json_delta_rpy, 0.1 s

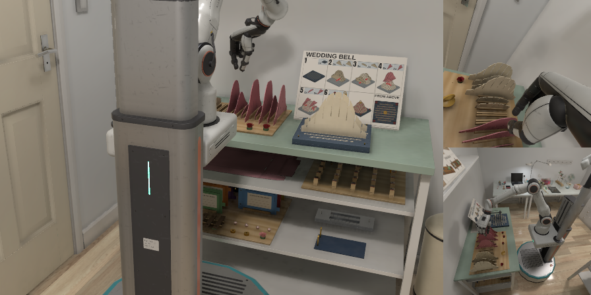R 653 31 977, 3 8 -100, 51 85 9, 2, tips 21 50 176, 23 83 178, 9 62 105, -14 57 94, -31 55 85. Base. Camera -1278 -541 1372, 89 29 -35, 32 -95 2

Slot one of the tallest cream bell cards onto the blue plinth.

{"arm": {"position": {"x": 4.5, "y": 26.0, "z": 0.8}, "rotation": {"roll": 0.2, "pitch": -0.1, "yaw": 3.8}}}
